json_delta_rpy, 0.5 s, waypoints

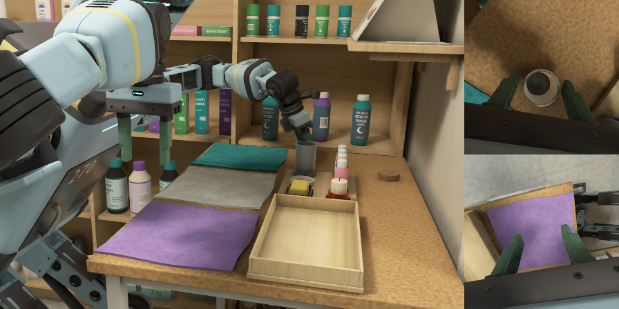R 323 -201 182, -1 -1 -100, -100 1 1, 57. L 561 440 46, 39 17 -90, 41 -91 1, 62. Base. Camera 620 -892 397, -20 94 -27, 98 22 2

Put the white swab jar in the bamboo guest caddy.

{"left": {"position": {"x": 0.0, "y": -0.2, "z": 0.1}, "grip": 0.45}}
